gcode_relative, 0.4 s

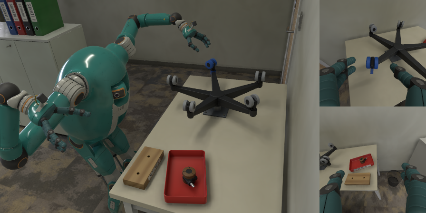R 255 -497 311, 86 9 -50, 2 -99 -13, 126, tips 0 -75 146, 12 74 147, -12 74 147. L 460 430 253, 74 -33 -58, -42 -91 -3, 79, tips 0 48 145, 12 -47 146, -12 -48 147. Base. Camera 784 -1029 796, -34 78 -53, 94 34 -9

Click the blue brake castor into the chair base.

T2 G91 G1 X-3.5 Y1.1 Z5.0 A0.0 B0.0 C0.0 S79.7
